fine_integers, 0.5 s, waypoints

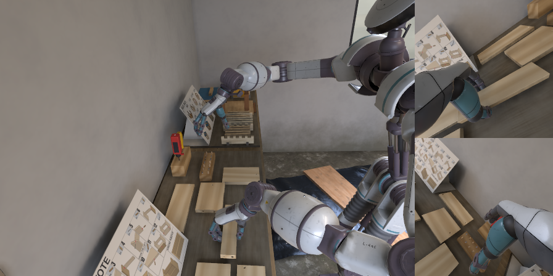R 697 -152 1103, 0 0 -100, 92 38 0, 119, tips 21 -14 152, 30 130 154, 6 130 155. L 612 280 875, 1 0 -100, -100 1 -1, 48, tips 21 -23 153, 29 -91 154, 6 -92 154. Base. Camera 535 980 1704, 15 -86 -49, -99 -12 -9
69654,-15232,110314,-17400,-26110,-8,11900,2130,-1360,15190,2992,12961,15359,575,13029,15450,61216,27964,87498,-22067,22251,-31,4831,2120,-2293,15303,2914,-9136,15418,610,-9191,15378,0,0,0

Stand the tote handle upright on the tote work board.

69591,-15256,110222,-17395,-26105,-6,11900,2125,-1353,15192,2996,12954,15362,572,13023,15453,60856,25334,93141,-18564,22202,8,3369,2529,-6414,14010,2898,-6321,14623,657,-7785,14984,-23,-21,3
